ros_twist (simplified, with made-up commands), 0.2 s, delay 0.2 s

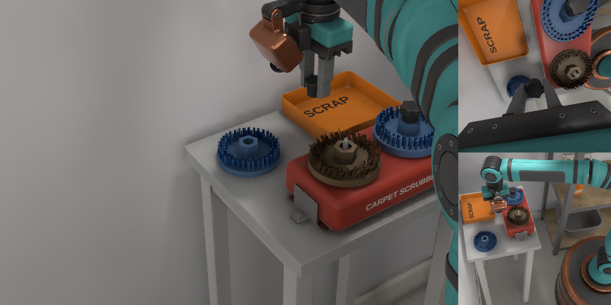R 651 -200 163, 0 0 -100, -100 -4 0, 33. Camera -140 375 753, 71 -37 -60, -49 -87 -3

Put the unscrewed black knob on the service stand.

twist: {linear: {x: 0.006, y: 0.002, z: -0.205}, angular: {x: 0.00, y: 0.00, z: -0.06}}
gripper: {position: 0.024}
